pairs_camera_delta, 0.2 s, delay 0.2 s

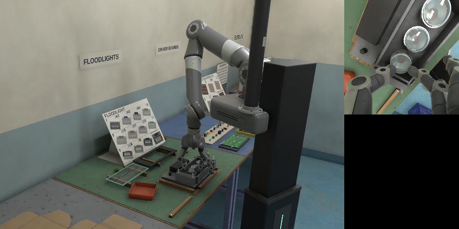R 94 253 1636, -3 95 30, 100 3 0, 25, tips 0 -24 176, 30 96 176, 0 24 178, -30 95 176. Base. Camera 830, 4 -95 -31

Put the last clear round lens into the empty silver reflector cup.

position x=+0 y=+5 z=+2 rotation rx=+0.0 ry=+0.0 rz=+0.1 grip=-15 thumb thumb_x=+0 thumb_y=+11 thumb_z=-4 index index_x=+0 index_y=+0 index_z=+0 middle middle_x=+0 middle_y=-20 middle_z=-7 ring ring_x=+0 ring_y=+0 ring_z=+1 | base forward=+0 left=+0 turn_left=+0.0
